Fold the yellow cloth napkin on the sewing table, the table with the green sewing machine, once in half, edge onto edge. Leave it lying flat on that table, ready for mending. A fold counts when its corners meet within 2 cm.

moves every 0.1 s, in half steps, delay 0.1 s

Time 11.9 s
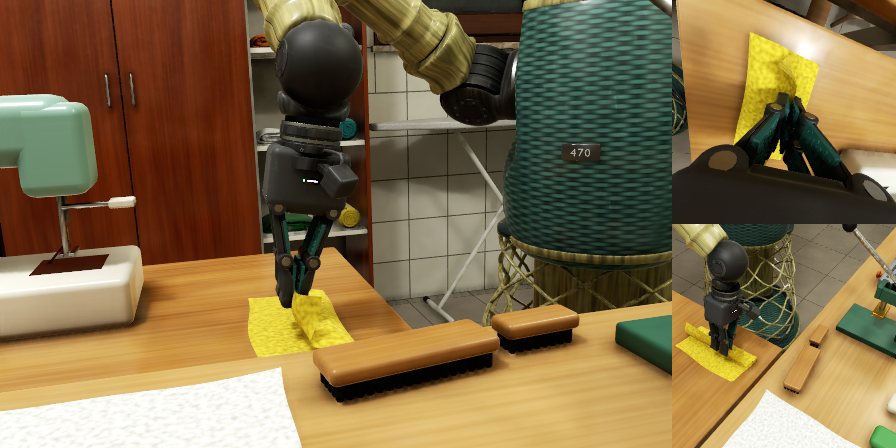C512 R482547403483598496404483480002e473425505

R486522496502500485500
R492520497504500478500
R493518498506500476500
R496510498502500485500
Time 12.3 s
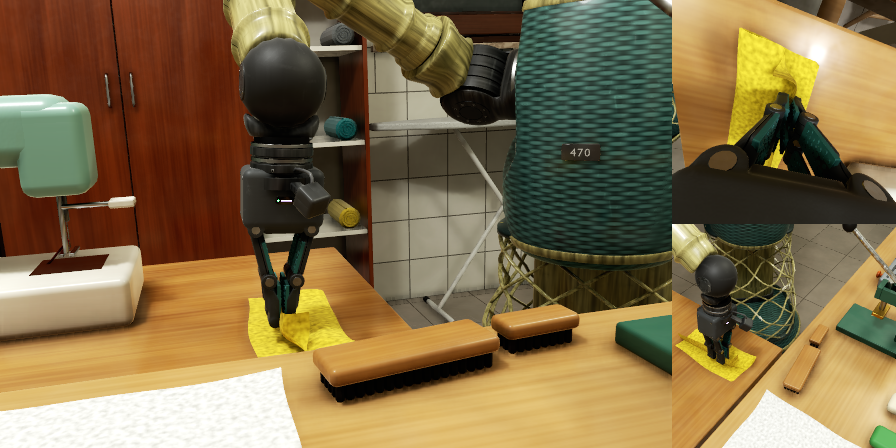C512 R478552403495600499402495480002e467432505

hold
hold
R503498500
hold
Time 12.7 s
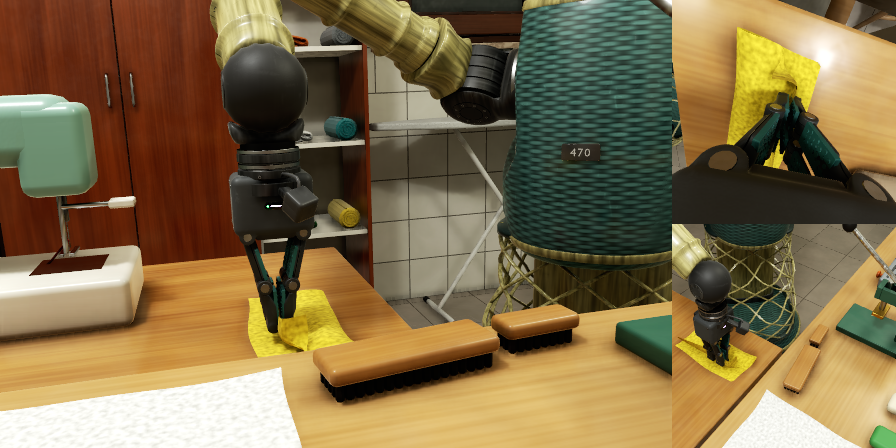C512 R478553403500600500402500480002e464436506

hold
hold
R501498499500500500540
R500500500501500499540
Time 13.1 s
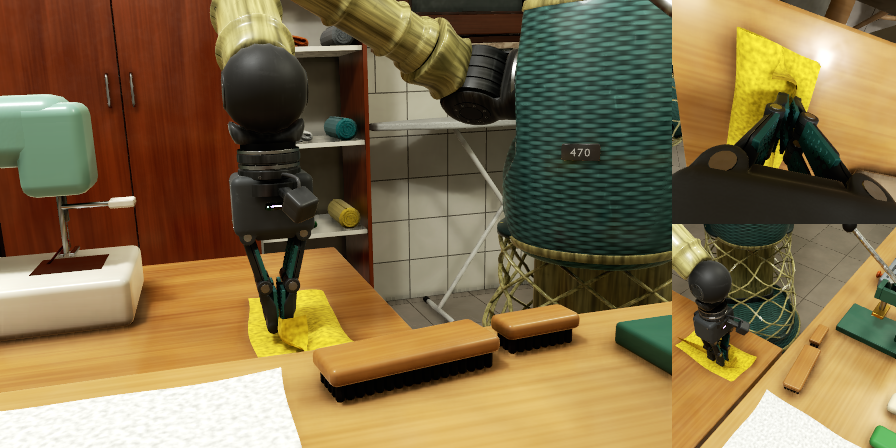C512 R478553403500600500402500480002e464436506

R501500501501500499540
R501500501500500500540
R501498499500500500540
R501498499500500500540
